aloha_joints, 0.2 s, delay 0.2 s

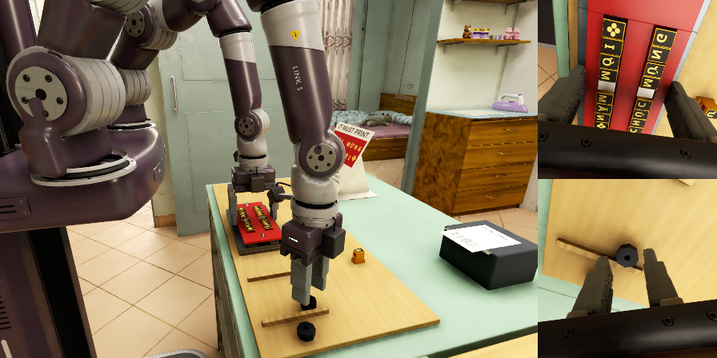R joints 17 25 41 99 0 15 40, 372 -286 53, -1 0 -100, 83 55 -1, 36. L joints -34 39 19 110 1 11 -57, 343 -2 50, 0 0 -100, 100 1 0, 87. Torso joints 691. Base. Camera 204 -662 375, 25 91 -32, 97 -26 0
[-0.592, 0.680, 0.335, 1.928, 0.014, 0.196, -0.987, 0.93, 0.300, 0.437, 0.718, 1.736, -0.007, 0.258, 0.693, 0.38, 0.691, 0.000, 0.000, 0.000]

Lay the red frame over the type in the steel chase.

[-0.592, 0.700, 0.343, 1.917, 0.015, 0.178, -0.987, 0.82, 0.297, 0.482, 0.736, 1.709, -0.005, 0.222, 0.700, 0.38, 0.691, 0.000, 0.000, 0.000]
